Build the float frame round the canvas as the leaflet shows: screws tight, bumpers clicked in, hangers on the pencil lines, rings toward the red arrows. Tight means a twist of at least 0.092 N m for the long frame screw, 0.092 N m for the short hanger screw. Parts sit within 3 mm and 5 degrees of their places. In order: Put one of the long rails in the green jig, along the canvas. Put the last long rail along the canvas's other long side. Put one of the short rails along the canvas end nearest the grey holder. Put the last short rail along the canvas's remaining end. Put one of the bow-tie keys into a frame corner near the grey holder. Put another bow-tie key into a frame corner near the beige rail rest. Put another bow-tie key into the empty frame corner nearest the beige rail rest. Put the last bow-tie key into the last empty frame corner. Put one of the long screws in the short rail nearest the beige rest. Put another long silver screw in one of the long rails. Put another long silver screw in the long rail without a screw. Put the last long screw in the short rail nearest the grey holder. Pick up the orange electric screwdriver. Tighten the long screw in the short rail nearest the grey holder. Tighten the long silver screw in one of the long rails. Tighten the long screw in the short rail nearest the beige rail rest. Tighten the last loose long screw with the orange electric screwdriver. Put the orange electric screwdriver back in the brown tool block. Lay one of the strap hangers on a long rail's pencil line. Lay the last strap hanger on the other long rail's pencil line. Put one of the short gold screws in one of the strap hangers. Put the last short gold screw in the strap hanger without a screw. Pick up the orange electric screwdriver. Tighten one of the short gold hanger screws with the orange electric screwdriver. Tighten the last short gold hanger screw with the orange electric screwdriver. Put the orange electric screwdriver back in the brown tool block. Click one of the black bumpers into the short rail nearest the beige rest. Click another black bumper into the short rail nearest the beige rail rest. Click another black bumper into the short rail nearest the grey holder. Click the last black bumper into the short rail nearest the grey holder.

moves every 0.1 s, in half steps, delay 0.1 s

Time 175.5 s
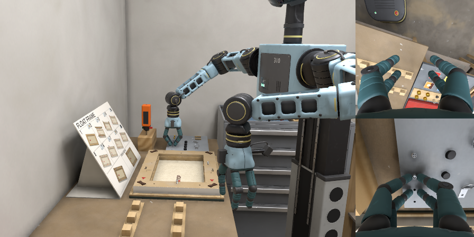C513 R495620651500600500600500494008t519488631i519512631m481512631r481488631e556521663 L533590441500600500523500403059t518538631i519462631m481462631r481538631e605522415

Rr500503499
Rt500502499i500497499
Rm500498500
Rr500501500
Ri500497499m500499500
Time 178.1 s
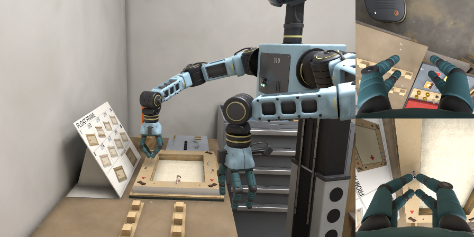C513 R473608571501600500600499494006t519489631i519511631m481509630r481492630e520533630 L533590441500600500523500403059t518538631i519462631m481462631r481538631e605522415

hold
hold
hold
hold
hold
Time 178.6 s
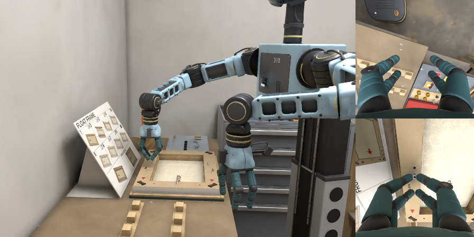C513 R473609569500600500600500494006t519489631i519511631m481509630r481492630e519534627 L534590441500600500523500403059t518538631i519462631m481462631r481538631e605522415

hold
hold
R502500504
hold
hold
hold
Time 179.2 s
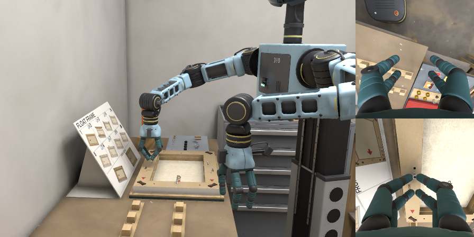C513 R473609569500600500600500494006t519489631i519511631m481509630r481492630e519534627 L534590441500600500523500403059t518538631i519462631m481462631r481538631e605522415

hold
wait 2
R500502506502500498500
R501506512504500494500
R501508512
R502510508
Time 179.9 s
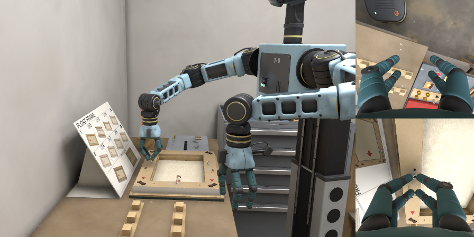C513 R472610570502600501600498494006t519489631i519511631m481509630r481492630e519534626 L534590441500600500523500403059t518538631i519462631m481462631r481538631e605522415

R502512504502500500500
R502516504
R502516502
R502516502
R502512500
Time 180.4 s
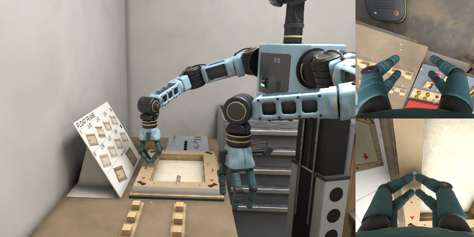C513 R472613571503600502600497494002t519490630i519509630m481509630r481492630e519536625 L534590441500600500523500403059t518538631i519462631m481462631r481538631e605522415

hold
hold
hold
hold
Rm500501500
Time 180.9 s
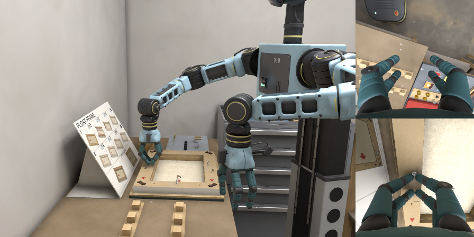C513 R473614571503600502600498494002t519490630i519509630m481509630r481492630e519536625 L534590441500600500523500403059t518538631i519462631m481462631r481538631e605522415

Rt500498500i500503500m500503500r500497500
Rt500495501i500506501m500506501r500493501
Rt500494501i500507501m500507501r500493501
Rm500505501
hold
hold
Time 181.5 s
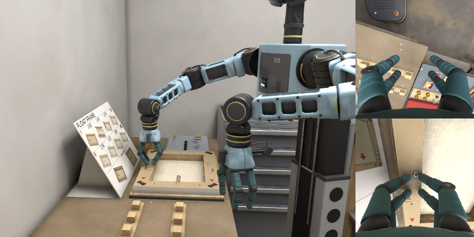C513 R473614571503600502600498494016t519484631i519516631m481516631r481484631e519536625 L533590441500600500523500403059t518538631i519462631m481462631r481538631e605522415

R502500502r500499500
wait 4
R504498506498500502500
R506498508496500502500
R508498510496500504500
hold
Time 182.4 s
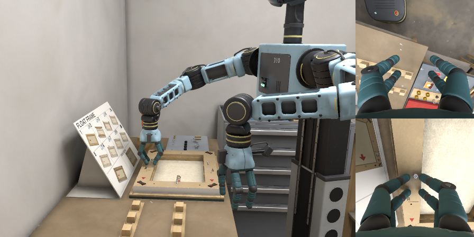C513 R473614571502600501600499494016t519484631i519516631m481516631r481484631e519536626 L533590441500600500523500403059t518538631i519462631m481462631r481538631e605522415

R504498504498500502500
hold
hold
Rt500505500i500495500m500495500r500505500
hold
Rt500505500i500495500m500495500r500505500
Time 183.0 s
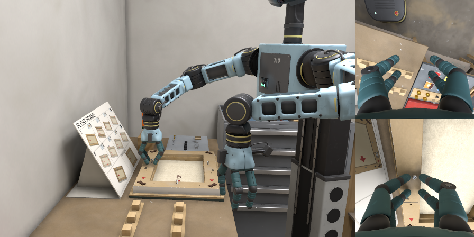C513 R473614572500600500600500494014t519485631i519515631m481515631r481485631e520536628 L533590441500600500523500403059t518538631i519462631m481462631r481538631e605522415

Rt500503499i500496499m500496499r500504499
Rm500497499
Rt500503499i500496499m500497499r500503499
hold
hold
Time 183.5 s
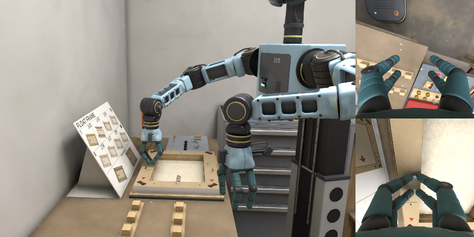C513 R473614572500600500600500494006t519489631i519511631m481509630r481491630e520536628 L533590441500600500523500403059t518538631i519462631m481462631r481538631e605522415

R500500500
R498500498
R496500496
R496500494
hold
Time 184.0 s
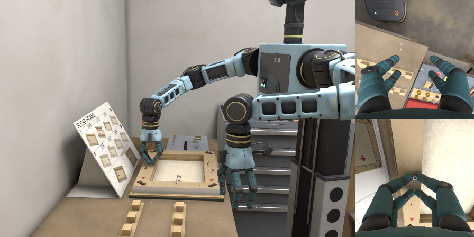C513 R473614571500600500600500494005t519489631i519511631m481508630r481492630e520536627 L534590441500600500523500403059t518538631i519462631m481462631r481538631e605522415

hold
R500500500
R500502500
hold
R500500500
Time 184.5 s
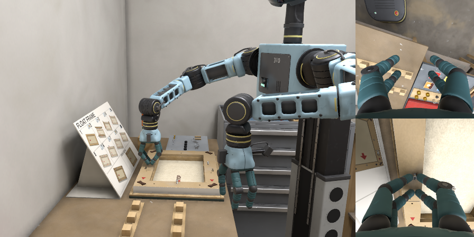C513 R472614571500600500600500494005t519489631i519511631m481508630r481492630e519536626 L534590441500600500523500403059t518538631i519462631m481462631r481538631e605522415

hold
hold
hold
Rt500501500i500497499
Ri500499500
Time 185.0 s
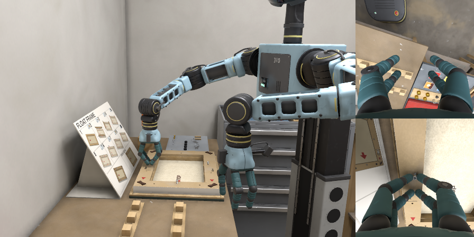C513 R472614570500600500600500494006t519489631i519511631m481508630r481492630e519536626 L533590441500600500523500403059t518538631i519462631m481462631r481538631e605522415

Rt500499500i500501500m500501500r500499500
Rt500497500i500503500m500504500r500496500
Rt500495500i500505500m500506500r500494500
hold
Rm500504500r500496500
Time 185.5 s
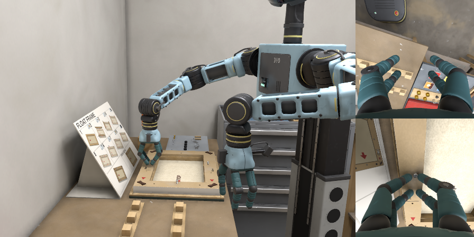C513 R472614570500600500600500494013t519485631i519515632m481512630r481488630e519536626 L533590441500600500523500403059t518538631i519462631m481462631r481538631e605522415

Rm500503501r500497501
hold
Rm500502501r500498501
Ri500500499
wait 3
R502478504i500499500
R507458516
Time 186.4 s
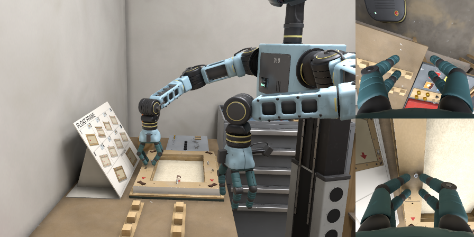C513 R472614570500600500600500494016t519484631i519517631m481516631r481484631e519536626 L533590441500600500523500403059t518538631i519462631m481462631r481538631e605522415

R517458559
R527476605
R535494640
R540500654
R542502656500500500500
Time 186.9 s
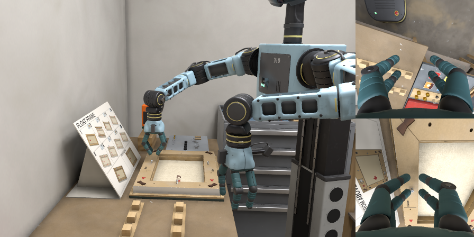C513 R476608588500600500600500493016t519484631i519516631m481516631r481484631e526532639 L534590441500600500523500403059t518538631i519462631m481462631r481538631e605522415

R540502654
R539502652
R539502652
R539502652
R539502652
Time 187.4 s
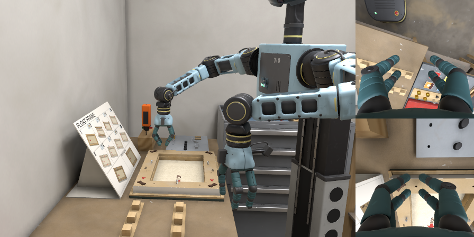C513 R485609621499600499600501494016t519484631i519516631m481516631r481484631e544525657 L533590441500600500523500403059t518538631i519462631m481462631r481538631e605522415

R539502652
R539502650
R537512640
R532520623
R522528583
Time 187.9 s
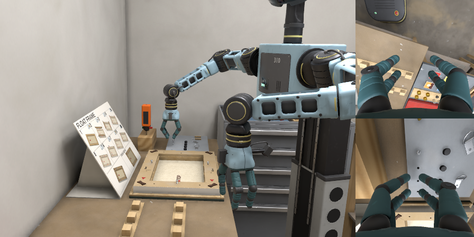C513 R494611656500600499600500494016t519484631i519516631m481516631r481484631e559518665 L534590441500600500523500403059t518538631i519462631m481462631r481538631e605522415

R512528543
R507520514
hold
hold
hold
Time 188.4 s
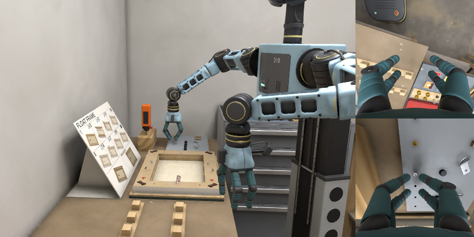C513 R495615661500600500600500494016t519484631i519516631m481516631r481484631e559518665 L533590441500600500523500403059t518538631i519462631m481462631r481538631e604522415

hold
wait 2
R500498498
R500498496
hold
hold
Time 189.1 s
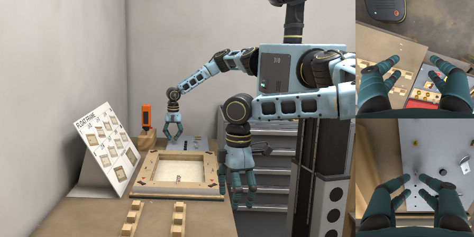C513 R495615661500600500600500494016t519484631i519516631m481516631r481484631e559518664 L533590441500600500523500403059t518538631i519462631m481462631r481538631e605522415

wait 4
R504506502
R506512502
R506520502
R504522502
R504518502
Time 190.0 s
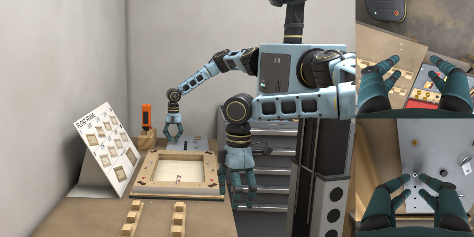C513 R495617661500600500600500493016t519484631i519516631m481516631r481484631e559519664 L533590441500600500523500403059t518538631i519462631m481462631r481538631e605522415

R502512502
hold
hold
hold
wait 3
R502498498
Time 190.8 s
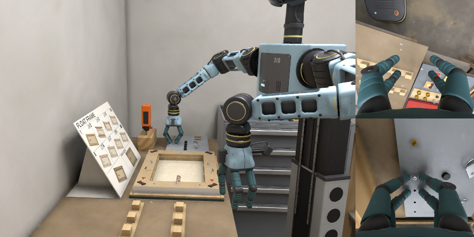C513 R495620661500600500600500494016t519484631i519516631m481516631r481484631e558520664 L533590441500600500523500403059t518538631i519462631m481462631r481538631e605522415

R502498496
hold
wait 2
Rt500506500i500496500m500495500r500505500
hold
Ri500496500m500495500r500505500
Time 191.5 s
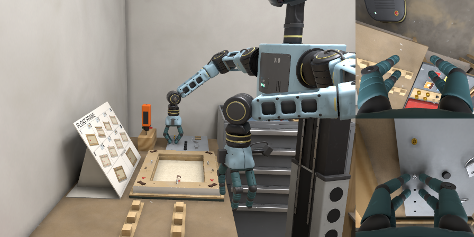C513 R495620661500600500600500494014t519485631i519515631m481515631r481485631e558520664 L533590441500600500523500403059t518538631i519462631m481462631r481538631e605522415

Rt500503499i500497499m500496499r500503499
Ri500497499m500497499r500503499
Rt500503499i500496499m500497499r500503499
hold
hold
